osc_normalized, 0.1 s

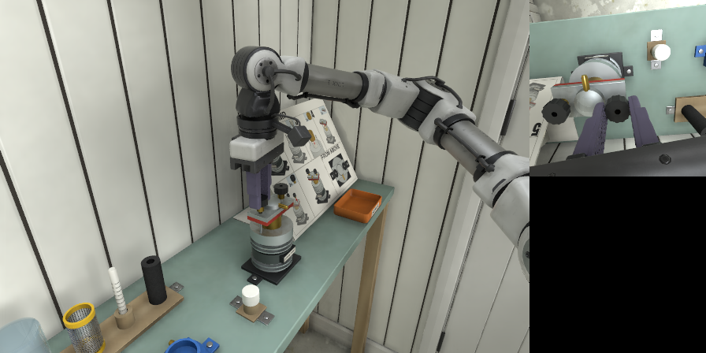R 661 134 177, 1 0 -100, -35 94 0, 27. Camera 276 469 445, 68 -61 -41, -67 -74 -2

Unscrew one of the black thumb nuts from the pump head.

[0.003, 0.014, 0.037, 0.000, 0.000, 0.000, 0.72]
